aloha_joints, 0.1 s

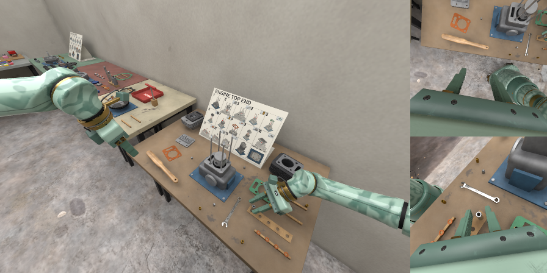R joints 52 53 -79 88 -80 56 -102, 418 -190 45, -5 70 -71, 100 9 2, 30. L joints 120 56 -115 112 -104 77 -13, 485 239 301, 19 -18 -96, -70 -72 0, 55. Torso joints 337. Base. Head 0 41. Camera 151 0 641, 75 0 -66, 0 -100 0
[2.101, 0.975, -2.002, 1.953, -1.816, 1.351, -0.226, 0.50, 0.906, 0.931, -1.387, 1.540, -1.401, 0.970, -1.780, 0.27, 0.337, 0.000, 0.000, 0.000, 0.001, 0.722]

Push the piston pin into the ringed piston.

[2.101, 0.974, -2.002, 1.953, -1.816, 1.351, -0.226, 0.50, 0.906, 0.929, -1.387, 1.537, -1.401, 0.971, -1.782, 0.00, 0.337, 0.000, 0.000, 0.000, 0.001, 0.722]
